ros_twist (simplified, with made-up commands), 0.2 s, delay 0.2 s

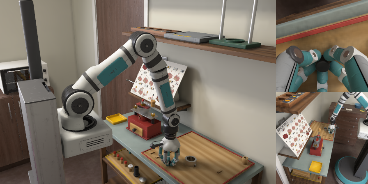R 498 -59 24, 0 0 -100, 89 46 0, 20, tips 0 -16 147, 16 -5 147, 10 16 147, -11 15 147, -17 -5 147. Camera -193 -948 818, 46 82 -34, 87 -49 0

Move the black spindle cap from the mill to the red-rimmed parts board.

twist: {linear: {x: 0.004, y: 0.002, z: 0.002}, angular: {x: 0.00, y: 0.00, z: 0.00}}
gripper: {position: 0.035}
thumb: {thumb_x: 0.000, thumb_y: -0.052, thumb_z: 0.002}
index: {index_x: 0.041, index_y: -0.015, index_z: 0.004}
middle: {middle_x: 0.029, middle_y: 0.038, middle_z: 0.001}
ring: {ring_x: -0.026, ring_y: 0.032, ring_z: 0.003}
little: {little_x: -0.041, little_y: -0.015, little_z: 0.003}
